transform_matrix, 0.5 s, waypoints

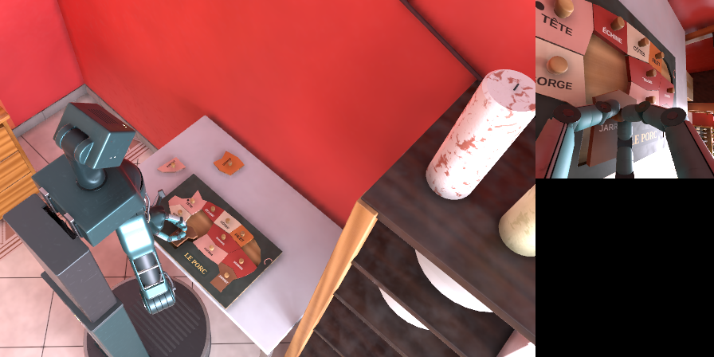R 265 11 58, 54 -60 -59, -37 -80 47, 7, tips 0 -16 151, 4 3 146, -13 8 151. Base. Camera -202 -645 1736, 42 30 -86, 68 -73 8
matrix: 0.755 -0.371 0.541 0.265 0.032 -0.803 -0.595 0.011 0.655 0.467 -0.594 0.058; gripper: 0.007; thumb: 0.000 -0.016 0.151; index: 0.004 0.003 0.146; middle: -0.013 0.008 0.151
base: 0.000 0.000 0.000

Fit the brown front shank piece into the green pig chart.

matrix: 0.748 -0.390 0.537 0.263 0.029 -0.789 -0.614 0.012 0.663 0.475 -0.579 0.045; gripper: 0.000; thumb: 0.000 -0.007 0.147; index: 0.004 0.002 0.145; middle: -0.002 0.000 0.144
